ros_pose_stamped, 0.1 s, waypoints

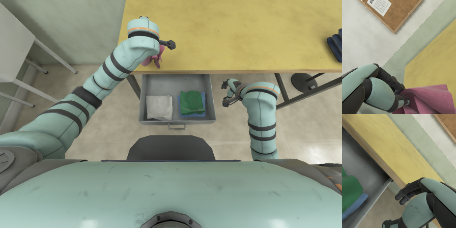R 387 -249 853, 7 0 -100, 100 -1 7, 42, tips 13 12 104, 17 67 105, 3 67 105. L 555 90 990, 41 9 -91, -88 -20 -42, 0, tips 13 -30 105, 18 -42 105, 4 -40 105. Base. Head 0 63. Camera 126 -1 1322, 32 0 -95, 0 -100 0
right_pose: {position: {x: 0.3870, y: -0.2486, z: 0.8527}, orientation: {x: 0.709, y: 0.704, z: 0.025, w: 0.027}}
right_gripper: {position: 0.0423}
right_thumb: {thumb_x: 0.0128, thumb_y: 0.0121, thumb_z: 0.1044}
right_index: {index_x: 0.0174, index_y: 0.0670, index_z: 0.1052}
right_middle: {middle_x: 0.0032, middle_y: 0.0671, middle_z: 0.1053}
left_pose: {position: {x: 0.5548, y: 0.0900, z: 0.9897}, orientation: {x: -0.764, y: 0.608, z: -0.136, w: 0.168}}
left_gripper: {position: 0.0000}
left_thumb: {thumb_x: 0.0127, thumb_y: -0.0297, thumb_z: 0.1048}
left_index: {index_x: 0.0184, index_y: -0.0418, index_z: 0.1054}
left_middle: {middle_x: 0.0040, middle_y: -0.0400, middle_z: 0.1048}
base: {forward: 0.0000, left: 0.0000, turn_left: 0.000}
head: {pan: -0.001, tilt: 1.100}

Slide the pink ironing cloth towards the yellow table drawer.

right_pose: {position: {x: 0.3867, y: -0.2485, z: 0.8518}, orientation: {x: 0.709, y: 0.704, z: 0.025, w: 0.027}}
right_thumb: {thumb_x: 0.0127, thumb_y: 0.0122, thumb_z: 0.1044}
right_index: {index_x: 0.0175, index_y: 0.0674, index_z: 0.1048}
right_middle: {middle_x: 0.0032, middle_y: 0.0668, middle_z: 0.1050}
left_pose: {position: {x: 0.5730, y: 0.1097, z: 0.9941}, orientation: {x: -0.794, y: 0.567, z: -0.130, w: 0.178}}
left_thumb: {thumb_x: 0.0175, thumb_y: -0.0654, thumb_z: 0.0856}
left_index: {index_x: 0.0142, index_y: -0.0176, index_z: 0.0910}
left_middle: {middle_x: 0.0043, middle_y: -0.0300, middle_z: 0.0988}
base: {forward: -0.0001, left: 0.0007, turn_left: 0.000}
head: {pan: -0.002, tilt: 1.099}
